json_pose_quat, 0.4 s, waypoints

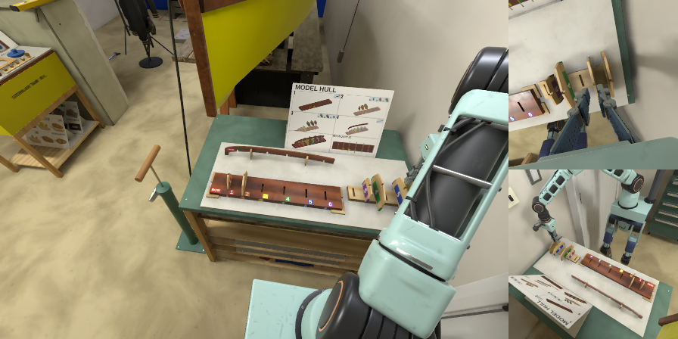R 522 -336 153, -1 0 -100, 1 -100 0, 18. Base. Head 9 52. Camera -5 147 772, 61 10 -78, 15 -99 0
{"arm": {"position": [0.522, -0.336, 0.153], "rotation": [0.002, -1.000, -0.003, 0.003], "gripper": 0.018}, "base": [0.000, 0.000, 0.000], "head": [0.154, 0.900]}

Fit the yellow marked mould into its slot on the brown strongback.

{"arm": {"position": [0.525, -0.379, 0.145], "rotation": [0.000, -1.000, 0.000, 0.000], "gripper": 0.017}, "head": [0.154, 0.898]}
